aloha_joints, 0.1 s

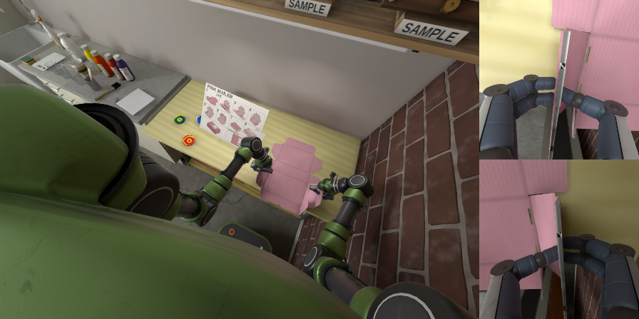R joints 12 5 89 41 -102 82, 488 -233 67, 0 2 -100, 3 -100 -2, 0, tips 0 -4 126, 12 11 129, -12 11 129. L joints -8 3 92 41 -86 100, 479 85 66, 0 -3 -100, 3 -100 3, 0, tips 0 4 126, 12 -11 129, -12 -11 129. Torso joints 780. Base. Camera 90 28 916, 42 21 -89, 45 -90 0
[-0.146, 0.045, 1.602, 0.716, -1.509, 1.749, 0.00, 0.000, 0.004, 0.126, 0.012, -0.011, 0.129, -0.012, -0.011, 0.129, 0.208, 0.096, 1.547, 0.711, -1.780, 1.431, 0.00, 0.000, -0.004, 0.126, 0.012, 0.011, 0.129, -0.012, 0.011, 0.129, 0.780, 0.000, 0.000, 0.000]

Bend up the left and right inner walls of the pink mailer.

[-0.156, 0.008, 1.650, 0.746, -1.509, 1.765, 0.00, 0.000, -0.004, 0.120, 0.012, -0.002, 0.124, -0.012, -0.001, 0.124, 0.218, 0.051, 1.602, 0.752, -1.793, 1.445, 0.00, 0.000, 0.004, 0.120, 0.012, 0.001, 0.124, -0.012, 0.001, 0.124, 0.780, 0.000, 0.000, 0.000]
